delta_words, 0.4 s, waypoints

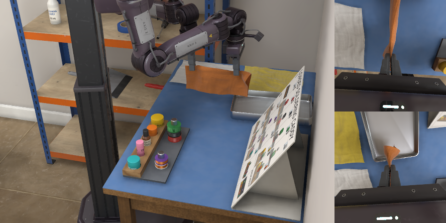R 221 829 1558, 7 100 -2, -30 0 -96, 2. L 60 829 1608, 7 100 -2, -30 0 -95, 2. Base. Camera 1755, -2 54 84, 100 4 0

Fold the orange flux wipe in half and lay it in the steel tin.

R right 46 away 1 tipnear 1 ccw 1 tipright 1 open 1 L right 47 up 1 near 2 tipnear 1 ccw 1 tipright 1 open 1 B500500500
